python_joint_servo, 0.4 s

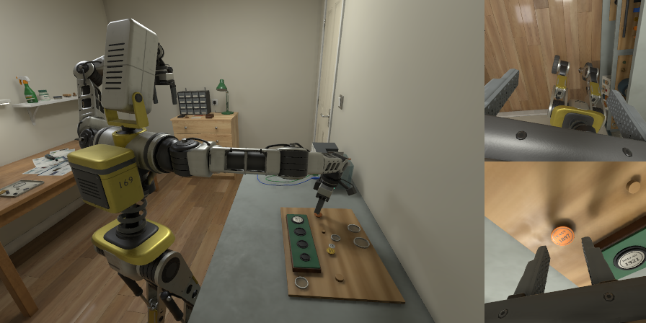R joints 92 76 -113 63 -67 75 -106, 401 -555 54, 1 21 -98, -100 5 0, 41. L joints 155 31 -120 88 -38 103 -132, 368 166 453, 0 0 -100, 0 -100 0, 110. Torso joints 445. Base. Camera -421 -664 591, 81 45 -39, 47 -88 -4
right.servo_j([1.606, 1.330, -1.969, 1.092, -1.173, 1.306, -1.855])
right.gripper.move(0.041)
left.servo_j([2.699, 0.548, -2.092, 1.535, -0.671, 1.794, -2.309])
left.gripper.move(0.110)
torso.move(0.445)
base.move(0.000, 0.000, 0.000)

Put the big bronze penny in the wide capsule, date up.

right.servo_j([1.573, 1.310, -1.966, 1.040, -1.125, 1.299, -1.900])
